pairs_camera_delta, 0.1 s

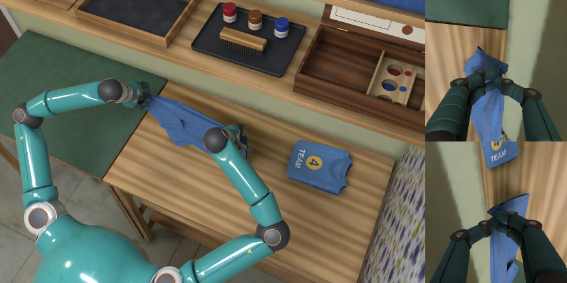R 87 -11 1420, 33 -3 94, -35 92 15, 0, tips 0 -3 141, 12 7 144, -12 5 144. L -233 -159 1533, 32 -2 95, 36 -92 -14, 0, tips 0 3 141, 12 -7 144, -12 -6 144. Base. Camera 1506, -7 -51 -86

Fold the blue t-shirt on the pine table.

R: position x=+3 y=-1 z=+7 rotation rx=+0.1 ry=+0.0 rz=+0.0 grip=+1 thumb thumb_x=+0 thumb_y=+26 thumb_z=-20 index index_x=+0 index_y=-25 index_z=-14 middle middle_x=+0 middle_y=-23 middle_z=-13 | L: position x=+3 y=-2 z=+7 rotation rx=+0.1 ry=+0.0 rz=+0.0 grip=+1 thumb thumb_x=+0 thumb_y=-28 thumb_z=-21 index index_x=+0 index_y=+25 index_z=-15 middle middle_x=+0 middle_y=+25 middle_z=-15 | base forward=+0 left=+0 turn_left=+0.0
